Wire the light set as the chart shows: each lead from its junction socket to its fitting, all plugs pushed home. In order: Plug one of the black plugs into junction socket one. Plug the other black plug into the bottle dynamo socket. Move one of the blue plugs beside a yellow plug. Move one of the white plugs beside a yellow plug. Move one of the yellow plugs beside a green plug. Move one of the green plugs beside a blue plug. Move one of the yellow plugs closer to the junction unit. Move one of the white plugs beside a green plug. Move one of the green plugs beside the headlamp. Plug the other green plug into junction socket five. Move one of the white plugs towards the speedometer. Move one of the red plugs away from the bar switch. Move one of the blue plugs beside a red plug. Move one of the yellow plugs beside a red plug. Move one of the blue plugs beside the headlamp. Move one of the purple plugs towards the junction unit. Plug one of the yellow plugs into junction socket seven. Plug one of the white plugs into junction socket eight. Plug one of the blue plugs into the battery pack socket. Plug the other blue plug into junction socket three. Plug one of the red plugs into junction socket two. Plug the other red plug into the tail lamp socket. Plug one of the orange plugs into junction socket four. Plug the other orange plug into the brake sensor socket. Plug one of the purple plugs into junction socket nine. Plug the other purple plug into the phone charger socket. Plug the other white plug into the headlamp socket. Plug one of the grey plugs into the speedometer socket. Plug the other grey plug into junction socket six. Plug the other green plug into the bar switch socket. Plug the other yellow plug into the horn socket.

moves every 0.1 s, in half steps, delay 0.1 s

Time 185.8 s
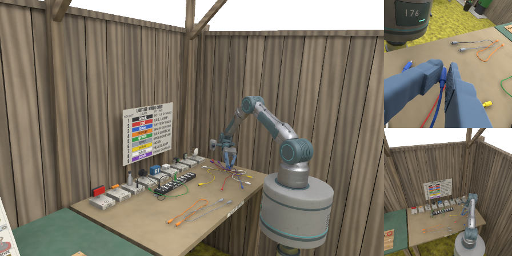C513 R564663690499547412401487494010e594561690

R450548480496540501500
R451546481496540501500
R452546479496540501500
R454544481494538503500
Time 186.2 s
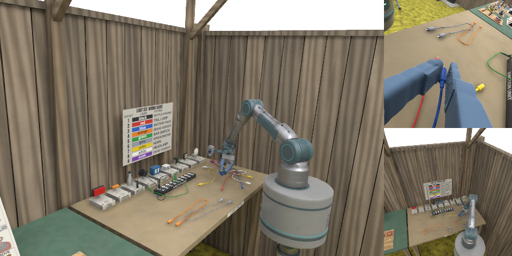C513 R552673687473543414404486523010e595567693

R460544485494536503500
R472540490496530502500
R483536492496526499500
R494530495497522500500
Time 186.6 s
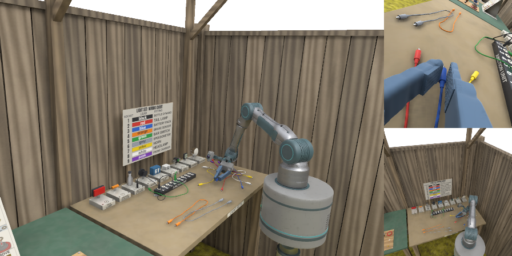C513 R545682684453539421412486546010e595572695

R498526496497518500500
R499518497497512501500
R498510499
R499504497500502500500
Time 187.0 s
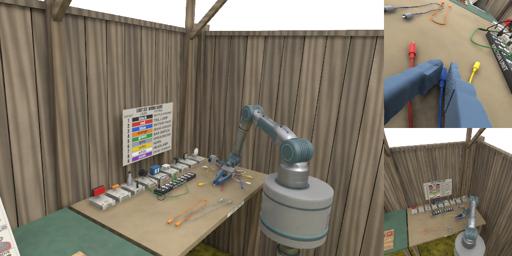C513 R544687684444537426418488556010e596576697

hold
hold
hold
R501498498500500500510
R501496498502500501508
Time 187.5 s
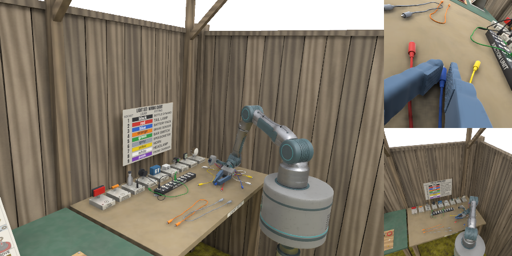C513 R544687684444537426418488556010e596577698

hold
hold
R501488498
R500474500500500500516
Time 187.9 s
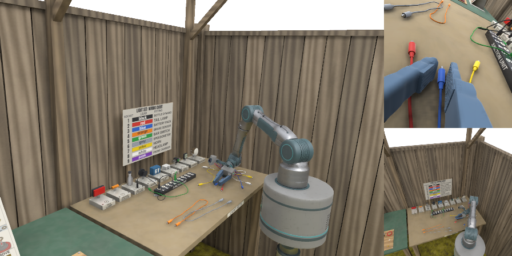C513 R544687684443537426418487556018e597576697

R501460505
R503456511
R504470509
hold
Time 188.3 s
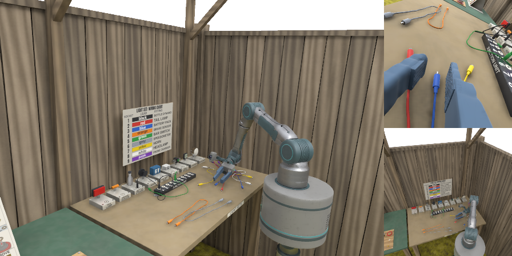C513 R544680686443537426418487556034e598571696

R501496498
hold
hold
hold
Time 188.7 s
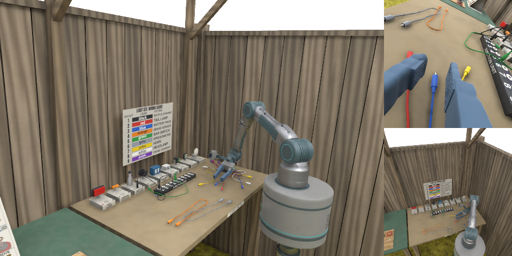C513 R544679687443537426418487556034e598570696

R503492502506502494500
R506484509512504488500
R509474517519504483500
R509470521525504479500
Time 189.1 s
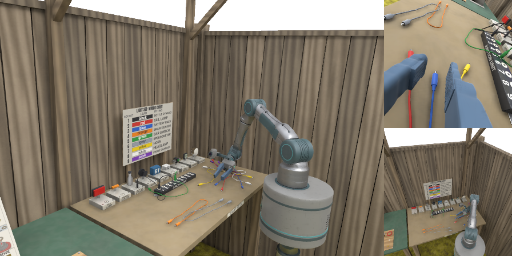C513 R545677688444544429419488557034e599566694

R510466523528504475500
R512464524529504474500
R514464525528504475500
R513464523528504474500
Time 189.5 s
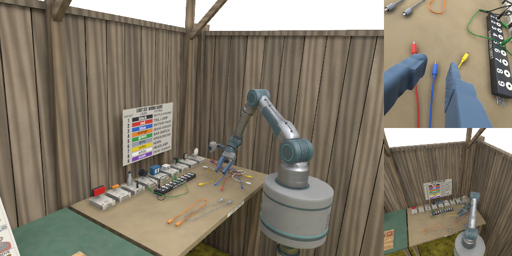C513 R547671694452566442419492558034e601550686

R513464524527504475500
R514464525528506475500
R514464527528506475500
R513464525529504473500
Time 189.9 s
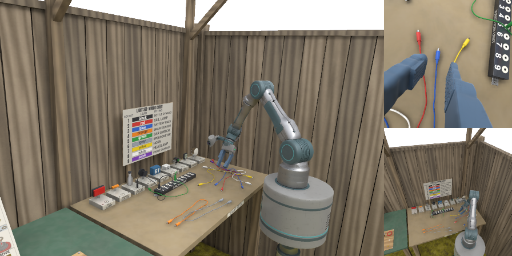C513 R550663699464583458420495560034e602537675

R513462525528504474500
R512462526527504475500
R513462525527504476500
R514462527528506474500
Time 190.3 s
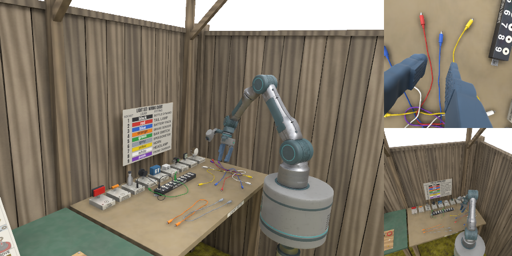C513 R553656705479595477421498562034e603528665

R514460525529506476500
R514460525529504475500
R516460526528504475500
R514460527528506474500
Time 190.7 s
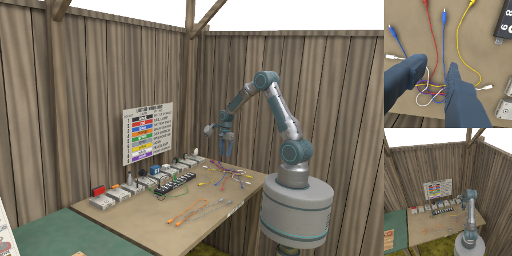C513 R556648711497600497423499564034e602523656

R513458525528506474500
R514458525528504474500
R514458525527504473500
R514458525528506475500
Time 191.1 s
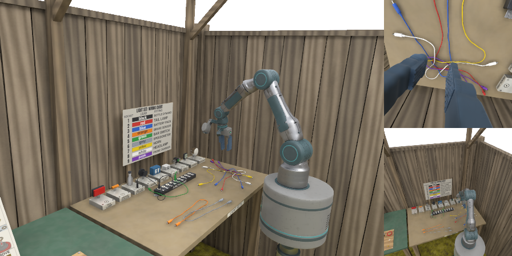C513 R559640717516597516426501567034e601521650

R516460523527506476500
R513464520523504478500
R509472516517502483500
R505480509513502490500
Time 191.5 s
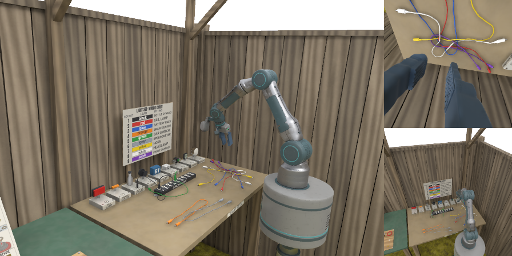C513 R561633722532589532429500570034e598521647

R504490501
R503496497503500497500
hold
hold
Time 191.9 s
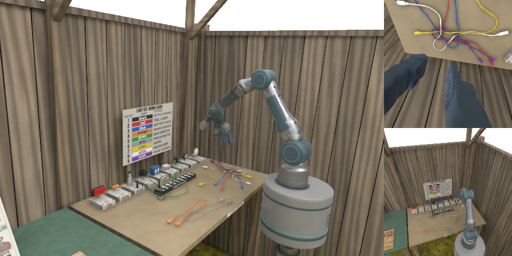C513 R562631723535586536429500570034e597521647

R494506491496500507500
R487516484489500514500
R481526477484502521500
R475534471481502527500
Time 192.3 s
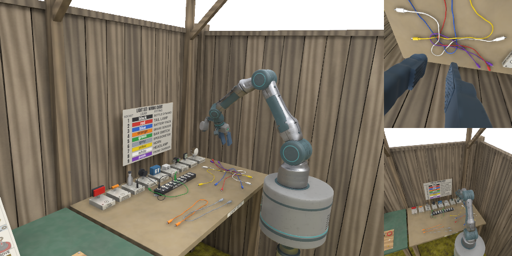C513 R560634721530590531429499570034e597521647

R472536469478502529500
R471536467477500531500
R471536467478500532500
R469536468478502532500
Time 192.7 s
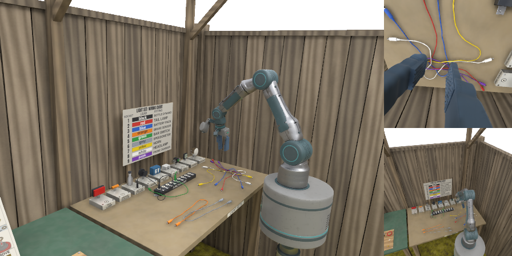C513 R553642715510598517430495572034e599521649

R470534468477502531500
R470534468477502531500
R470534468478502532500
R471534467478502532500
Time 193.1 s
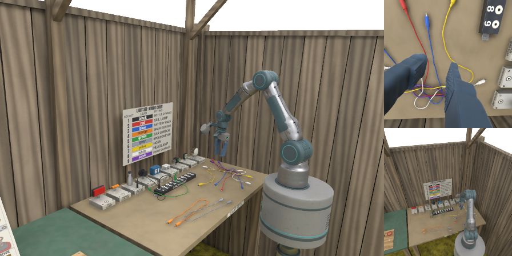C513 R546650709488599501433491574034e600522653

R472534466478500532500
R471534467479500530500
R471532467478502530500
R469532466476502531500
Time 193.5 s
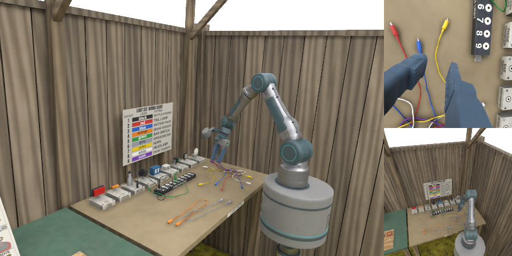C513 R540657703467593486436488576034e600526659

R469532466477500532500
R471532466477500533500
R471530466479502532500
R470530467477502531500
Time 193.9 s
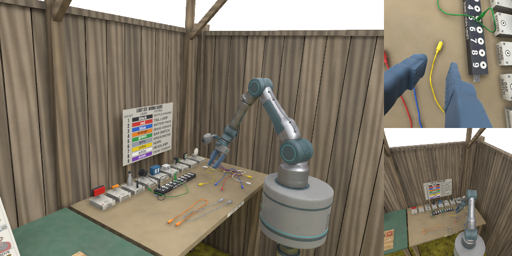C513 R533664697447580473439487578034e598533668

R469530466478502531500
R469530469478502532500
R473530470476502532500
R477530473478500530500
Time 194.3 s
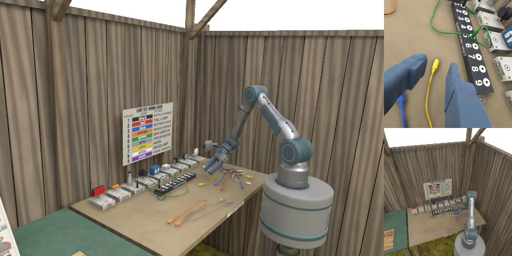C513 R527671691430561462444486582034e595545678

R481532479479502530500
R487530486483502527500
R495522491486502520500
R498512494492500514500
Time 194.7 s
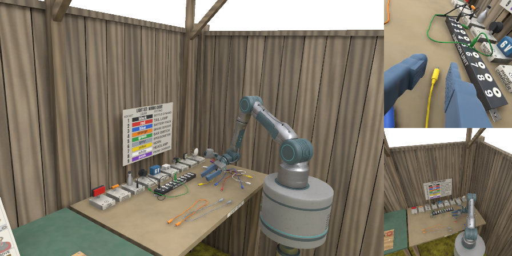C513 R523678687420540456447487584034e591561688

R500506496
R500502498498500502500
hold
hold
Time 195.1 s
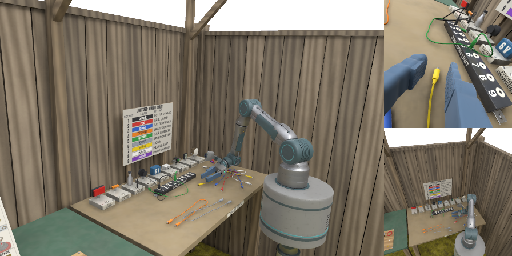C513 R523680687418535454448487584034e591567691

R494506489500502500482
R487514481
R483522479502502500500
R485524483502502500500
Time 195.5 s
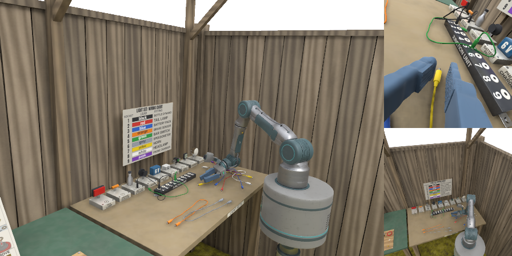C513 R521682685418535455448488585016e589568690

R490522488
R495520493
R498514498
R498508498
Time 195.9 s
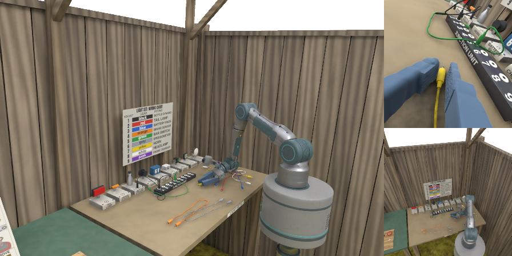C513 R519687683417535456449487585016e586573690

R500504498
hold
R500504498500502498493
hold
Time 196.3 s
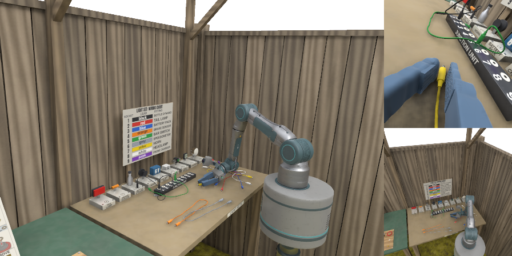C513 R519688683417535456449488585016e586574691

R498502498502500500500
R498502500
hold
hold
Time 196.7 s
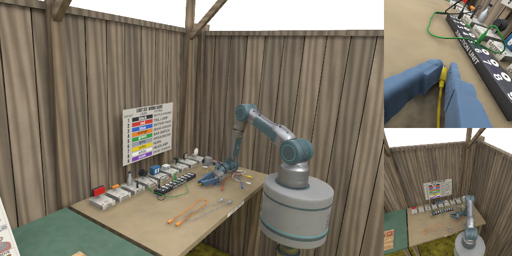C513 R519688683417535456449488585010e586574691

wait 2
R500492498
R500482498
R503472496502500498500
R507466495502496498500
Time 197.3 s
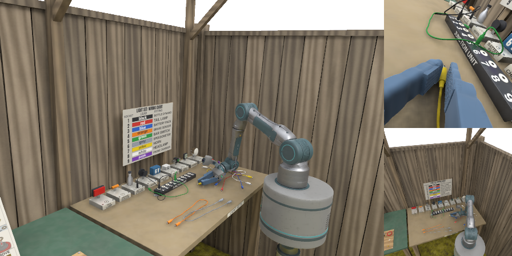C513 R519686683417535456450487585010e586572690

R511458493506490497500
R513452494511482495495
R515452488515474492495
R517458481517470489495
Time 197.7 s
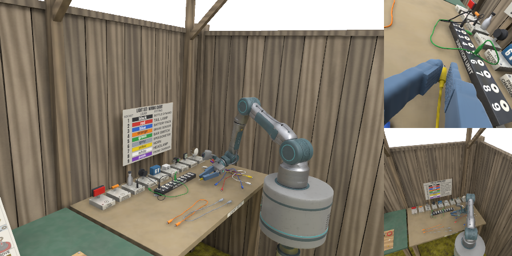C513 R521677682423541451441484580010e588563687

R518464472518468488500
R520466469519466491500
R521468466521466491500
R523468466521468492500
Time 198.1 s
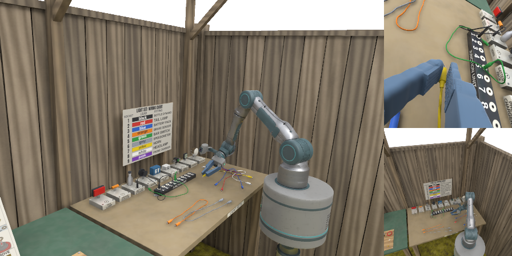C513 R525670677439553441423479561010e589552680

R522468466523468492500
R522466467522468493500
R522466467523468494500
R521468467523468494500
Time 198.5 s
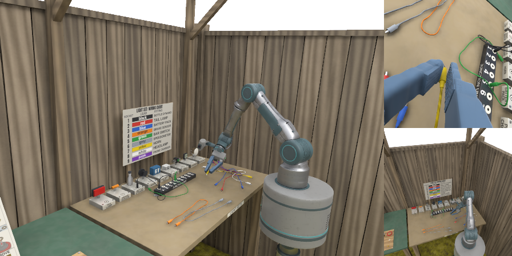C513 R529664670456566439411476538010e589541671

R521468468524468494500
R523468472524468495500
R528468480524468497500
R532468487524470499500
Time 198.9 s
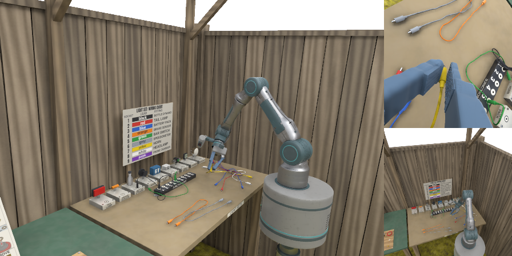C513 R534657664473578444404475512010e590532660

R534468495524470499500
R536468499524470499500
R538468503524470499500
R538468503526470500500
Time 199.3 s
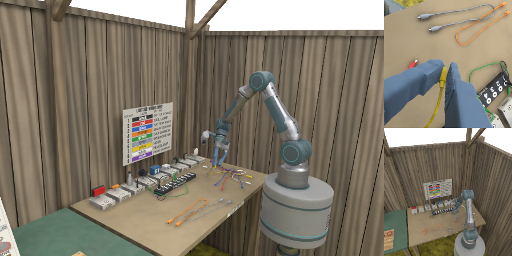C513 R541651664484588454404476486010e595524651

R537468503525468502500
R537468503525468503500
R536468504525470503500
R538468504525470504500
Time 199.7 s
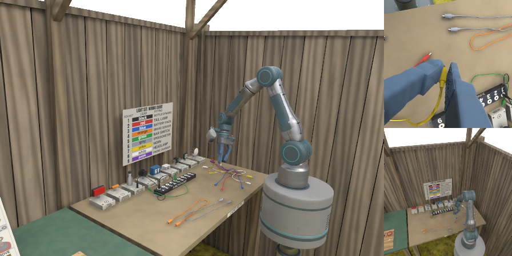C513 R549645665491595469411479461010e602516642

R536468504525470505500
R536466505526470504500
R534466505526470505500
R534466503523470506500
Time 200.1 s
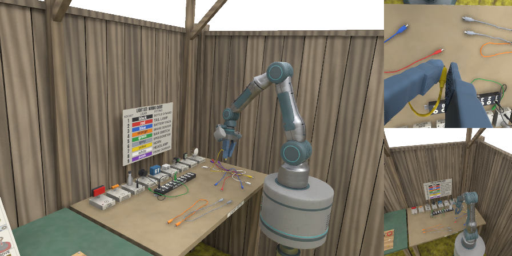C513 R556638666493599485423485439010e612510632

R535466503522472506500
R539462503521474506500
R550454501511480501500
R558448501500488497500
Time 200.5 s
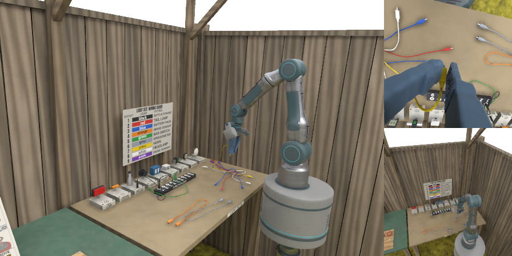C513 R564631667490599499437493423010e624506621

R560448501490500493500
R557450498482512488500
R549454498475520485500
R544460496472524485500
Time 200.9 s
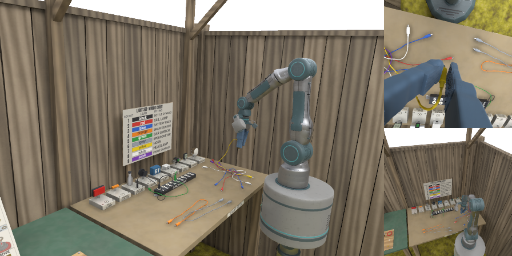C513 R576620667495599491435490424010e633504614

R536468495469526485500
R531474494470524488500
R519486495481514492500
R507494496
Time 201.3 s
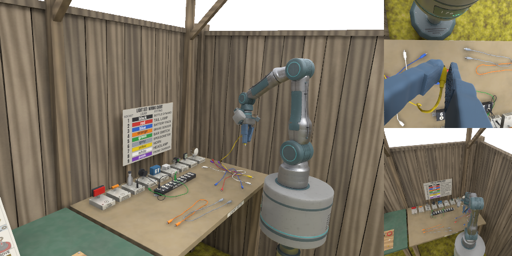C513 R583614666500596471422482440010e631505618

hold
hold
hold
R498508494489512496500
